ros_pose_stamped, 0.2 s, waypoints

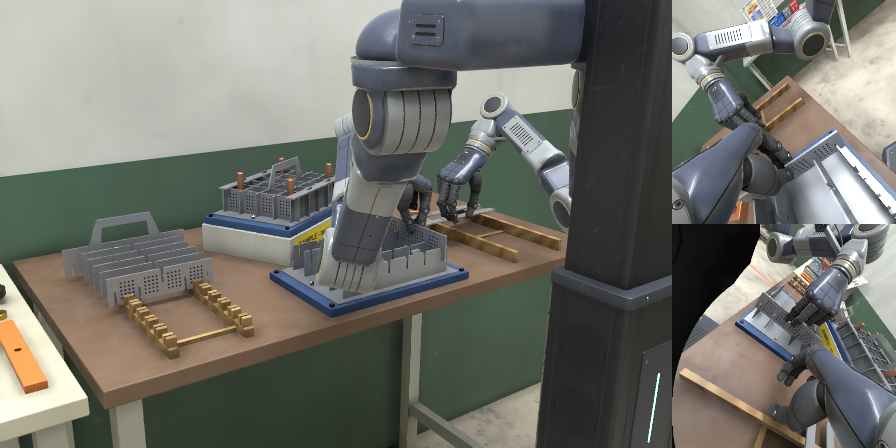R 457 -274 76, -1 0 -100, 1 100 0, 32, tips 15 23 125, 23 70 125, 6 70 125, -10 40 67, -22 39 60. L 416 -107 88, -3 -4 -100, 3 100 -4, 0, tips 15 -40 124, 23 -52 126, 6 -51 124, -10 -40 61, -19 -34 62. Base. Camera -590 766 505, 79 -54 -30, -56 -83 0
right_pose: {position: {x: 0.4568, y: -0.2737, z: 0.0758}, orientation: {x: -0.003, y: -1.000, z: 0.001, w: 0.003}}
right_gripper: {position: 0.0321}
right_thumb: {thumb_x: 0.0152, thumb_y: 0.0233, thumb_z: 0.1246}
right_index: {index_x: 0.0234, index_y: 0.0704, index_z: 0.1251}
right_middle: {middle_x: 0.0064, middle_y: 0.0702, middle_z: 0.1248}
right_ring: {ring_x: -0.0098, ring_y: 0.0400, ring_z: 0.0665}
right_little: {little_x: -0.0216, little_y: 0.0392, little_z: 0.0599}
left_pose: {position: {x: 0.4161, y: -0.1071, z: 0.0877}, orientation: {x: -0.014, y: -1.000, z: 0.021, w: 0.014}}
left_gripper: {position: 0.0000}
left_thumb: {thumb_x: 0.0148, thumb_y: -0.0400, thumb_z: 0.1239}
left_index: {index_x: 0.0234, index_y: -0.0516, index_z: 0.1259}
left_middle: {middle_x: 0.0056, middle_y: -0.0514, middle_z: 0.1244}
left_ring: {ring_x: -0.0102, ring_y: -0.0405, ring_z: 0.0609}
left_little: {little_x: -0.0187, little_y: -0.0339, little_z: 0.0617}
base: {forward: 0.0000, left: 0.0000, turn_left: 0.000}

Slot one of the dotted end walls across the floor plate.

right_pose: {position: {x: 0.4568, y: -0.2729, z: 0.0760}, orientation: {x: -0.003, y: -1.000, z: 0.001, w: 0.003}}
right_gripper: {position: 0.0323}
right_thumb: {thumb_x: 0.0153, thumb_y: 0.0230, thumb_z: 0.1238}
right_index: {index_x: 0.0234, index_y: 0.0706, index_z: 0.1251}
right_middle: {middle_x: 0.0064, middle_y: 0.0704, middle_z: 0.1248}
right_ring: {ring_x: -0.0097, ring_y: 0.0401, ring_z: 0.0660}
right_little: {little_x: -0.0209, little_y: 0.0388, little_z: 0.0591}
left_pose: {position: {x: 0.4165, y: -0.1071, z: 0.0724}, orientation: {x: -0.010, y: -1.000, z: 0.026, w: 0.011}}
left_thumb: {thumb_x: 0.0212, thumb_y: -0.0777, thumb_z: 0.1017}
left_index: {index_x: 0.0178, index_y: -0.0295, index_z: 0.1147}
left_middle: {middle_x: 0.0046, middle_y: -0.0342, middle_z: 0.1140}
left_ring: {ring_x: -0.0095, ring_y: -0.0406, ring_z: 0.0608}
left_little: {little_x: -0.0174, little_y: -0.0342, little_z: 0.0621}
base: {forward: 0.0005, left: -0.0001, turn_left: 0.000}
